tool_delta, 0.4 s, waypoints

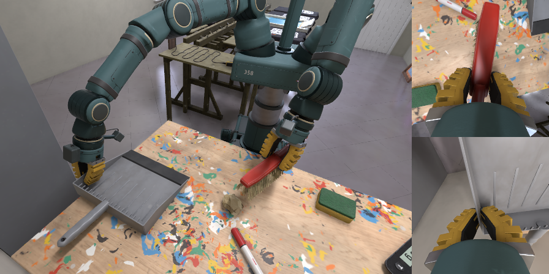R -285 481 381, -16 94 -30, 88 0 -47, 1. L 202 387 387, -28 93 -24, -65 0 76, 31. Camera 1323, 4 64 76, 100 -7 0

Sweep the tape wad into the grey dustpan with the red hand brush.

R500500501500500500499 L496494529515500463475
